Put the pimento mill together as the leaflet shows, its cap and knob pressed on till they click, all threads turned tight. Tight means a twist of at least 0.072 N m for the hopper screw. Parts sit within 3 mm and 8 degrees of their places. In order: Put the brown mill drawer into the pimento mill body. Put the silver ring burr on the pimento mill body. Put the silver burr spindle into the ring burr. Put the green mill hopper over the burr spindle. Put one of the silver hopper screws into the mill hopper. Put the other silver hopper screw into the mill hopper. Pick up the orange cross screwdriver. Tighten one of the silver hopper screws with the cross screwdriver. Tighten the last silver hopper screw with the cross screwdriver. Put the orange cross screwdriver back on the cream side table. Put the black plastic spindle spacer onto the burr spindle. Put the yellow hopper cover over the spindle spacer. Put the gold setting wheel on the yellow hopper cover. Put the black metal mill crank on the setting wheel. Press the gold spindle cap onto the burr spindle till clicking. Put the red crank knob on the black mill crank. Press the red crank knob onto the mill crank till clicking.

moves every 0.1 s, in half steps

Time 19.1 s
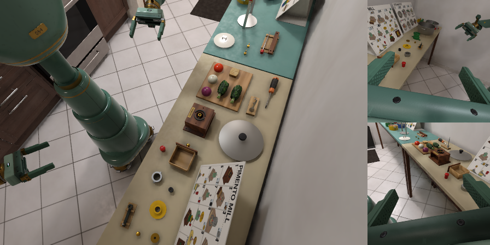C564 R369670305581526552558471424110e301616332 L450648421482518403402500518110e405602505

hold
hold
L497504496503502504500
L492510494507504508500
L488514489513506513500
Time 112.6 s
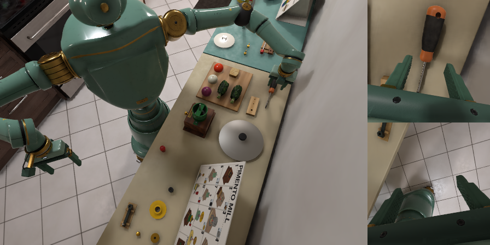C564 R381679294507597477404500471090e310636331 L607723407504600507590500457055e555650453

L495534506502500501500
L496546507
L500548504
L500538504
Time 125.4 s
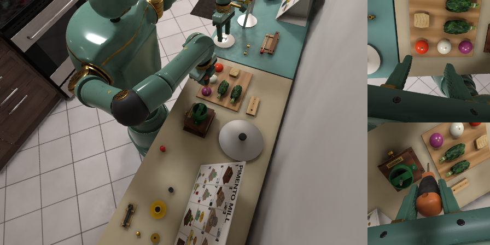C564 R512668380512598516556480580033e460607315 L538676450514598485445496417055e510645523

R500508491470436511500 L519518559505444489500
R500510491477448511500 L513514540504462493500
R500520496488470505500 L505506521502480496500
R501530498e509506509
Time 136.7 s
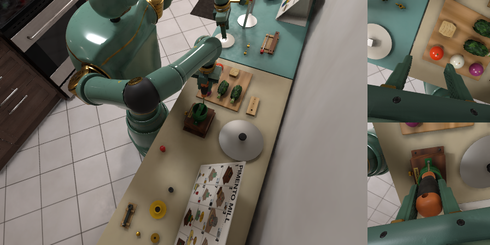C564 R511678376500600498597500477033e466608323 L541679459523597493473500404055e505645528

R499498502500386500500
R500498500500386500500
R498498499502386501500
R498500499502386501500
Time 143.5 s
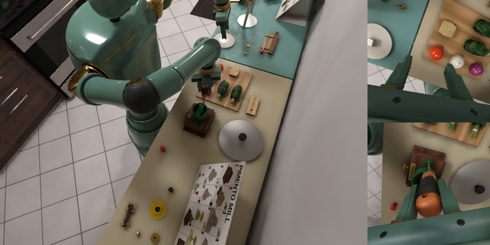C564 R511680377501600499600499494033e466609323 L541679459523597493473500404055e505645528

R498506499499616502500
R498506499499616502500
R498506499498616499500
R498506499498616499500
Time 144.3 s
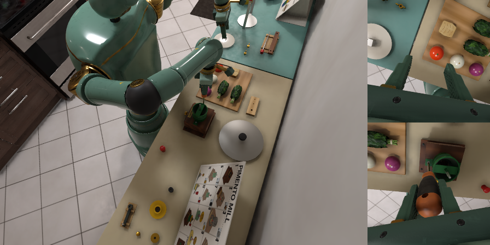C564 R511680377499600500480499402033e467610323 L541679459523597493473500404055e505645528

R498506499499616502500
R498506499499616502500
R498506499499616502500
R498506499499616502500
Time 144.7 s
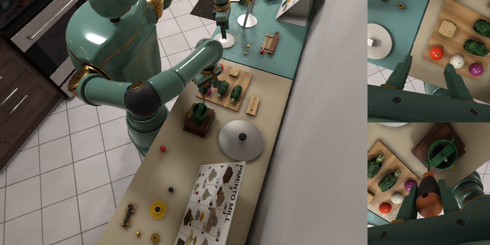C564 R512680377499600501413500451033e466611322 L541679459523597493473500404055e505645528

R498506499499616502500
R498506499499608502500
R497506501499568502500
hold
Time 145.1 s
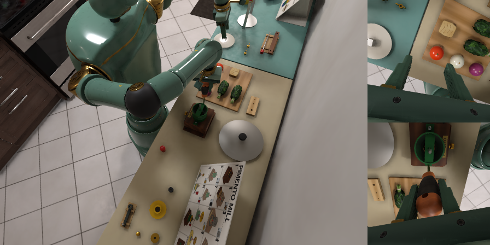C564 R512680377500600501402500520033e466611321 L541679459523597493473500404055e505645528

hold
R498506499500502500500
hold
hold
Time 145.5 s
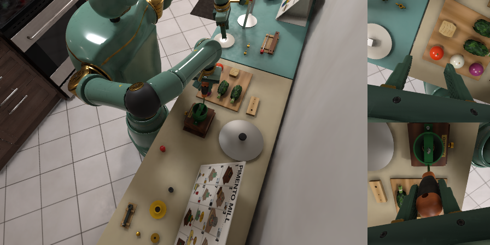C564 R511680377500600501402500521033e466611321 L541679459523597493473500404055e505645528

R498500499
R498494499500494500500
R498492499500454500500
R497492501499410502500
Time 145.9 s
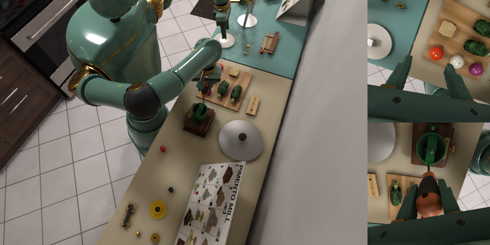C564 R511679377500600501400500498033e466611321 L541679459523597493473500404055e505645528

R499494502499390502500
R500498500502388501500
R500500500502386501500
R498498499501386498500
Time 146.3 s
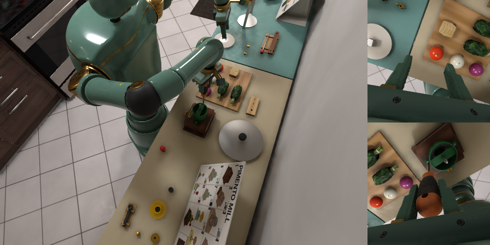C564 R511679377498600500436499423033e466610322 L541679459523597493473500404055e505645528

R497498501501386498500
R499498502500386500500
R500498500500386500500
R498498499502386501500
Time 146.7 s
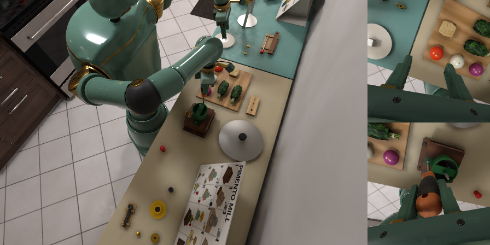C564 R511678377498600499516499401033e467610323 L542679459523597493473500404055e505645528

R498500499502388501500
R498500499500388500500
R500498500500386500500
R500498500502386501500
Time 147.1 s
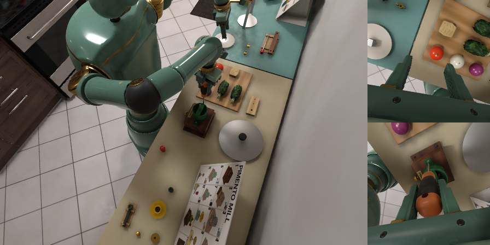C564 R511678377499600498585499447033e466609323 L541679459523597493473500404055e505645528

R498500499502386501500
R498500499500386500500
R497498501500386500500
R499498502502386501500
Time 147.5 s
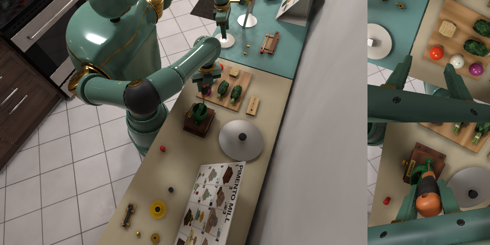C564 R511678377501600498595500530033e466609322 L541679459523597493473500404055e505645528

R500498500502386501500
R500500500500386500500
R498500499500388500500
R498500499500396500500
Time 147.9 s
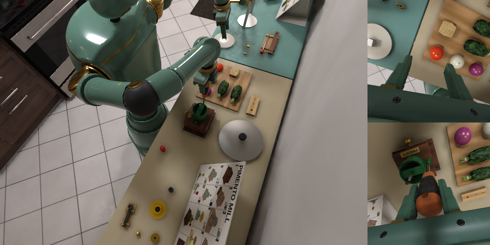C564 R511679376502600500541500591033e466609322 L541679459523597493473500404055e505645528

R500506500500434500500
R500512500500484500500
R498508499500544500500
R497504501500590500500
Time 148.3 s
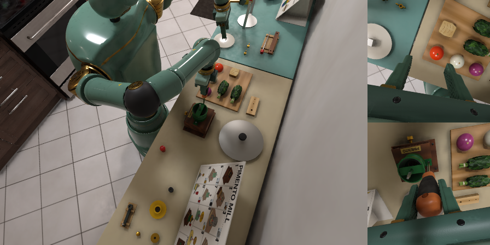C564 R511680376502600500545499590033e466610321 L541679459523597493473500404055e505645528

R498506499500610500500e501494507
R498506499500614500500
R498506499499616502500
R500504500499616502500
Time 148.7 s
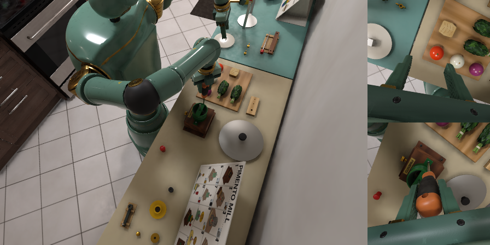C564 R511680377501600499597499526033e466609322 L541679459523597493473500404055e505645528

R498506499499616502500
R498506499498616499500
R497506501498616499500
R498504499499616502500
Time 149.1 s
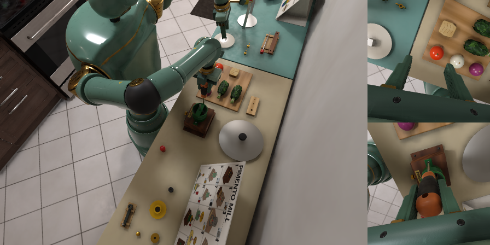C564 R511680377500600498583499444033e466609323 L541679459523597493473500404055e505645528

R498504499499616502500
R498506499500616500500
R498506499498616499500
R498504499499616502500
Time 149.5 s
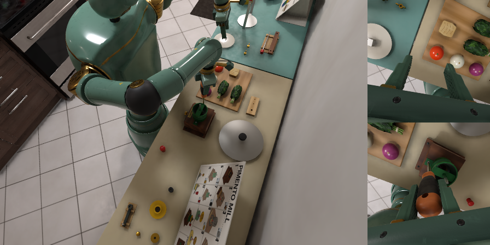C564 R511680377499600499512499401033e467610322 L541679459523597493473500404055e505645528

R498506499499616502500
R498506499499616502500
R498506499499616502500
R498506499499616502500
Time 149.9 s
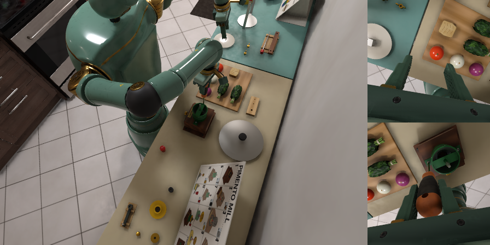C564 R511680377499600501433500426033e467611322 L541679459523597493473500404055e505645528

R498506499499616502500
R498506499499616502500
R498506499499616502500
R498506499499608502500
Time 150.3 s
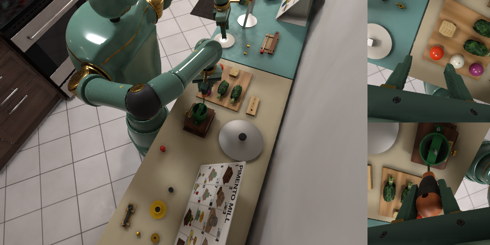C564 R512680377500600501400500502033e466612321 L541679459523597493473500404055e505645528

R498506499499568502500
R498506499500526500500
hold
hold
R498500499
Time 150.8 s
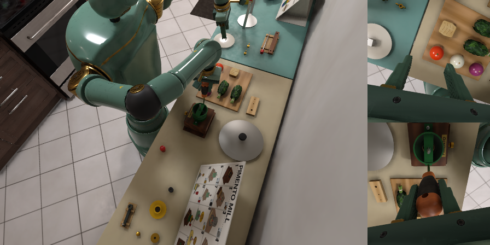C564 R511680377501600502402500521033e466612320 L541679459523597493473500404055e505645528

R498494499501494503500
R498492499501454503500
R497492501500410500500
R499494502501390498500
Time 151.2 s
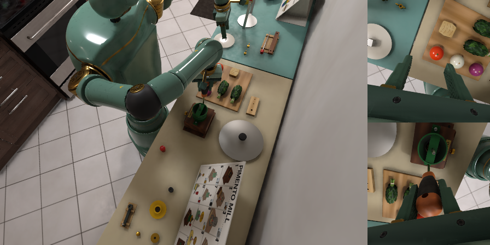C564 R511679377499600502401499487033e466612321 L541679459523597493473500404055e505645528

R499496502500388500500
R498498499500386500500
R498500499500386500500
R498500499500386500500
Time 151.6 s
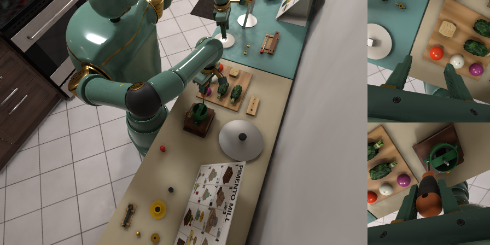C564 R511679377498600500444499417033e467611322 L541679459523597493473500404055e505645528

R499498502502386501500
R499498502502386501500
R498498499500386500500
R498500499500386500500
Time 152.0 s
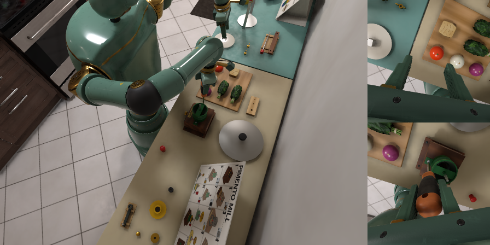C564 R511678377498600499527499404033e467610323 L541679459523597493473500404055e505645528

R498498499500388500500
R500498500502388501500
R500498500502386501500
R498500499502386501500
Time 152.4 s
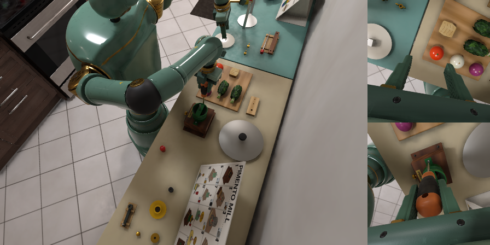C564 R511678377499600498590500457033e467610323 L541679459523597493473500404055e505645528

R498500499500386500500
R500498500500386500500
R500498500502386501500
R500498500502386501500
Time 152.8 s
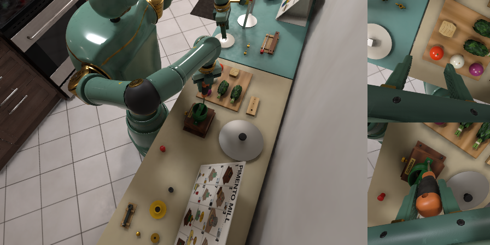C564 R511678377501600498592500540033e466609322 L541679459523597493473500404055e505645528

R498500499500386500500
R498500499500386500500
R499500502500394500500
R499508502500434500500
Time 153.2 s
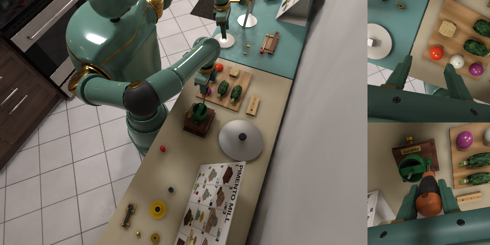C564 R511679377502600499532500595033e466610321 L541679459523597493473500404055e505645528

R498514499500484500500
R498510499500540500500
R498508499500580500500
R500508500500598500500
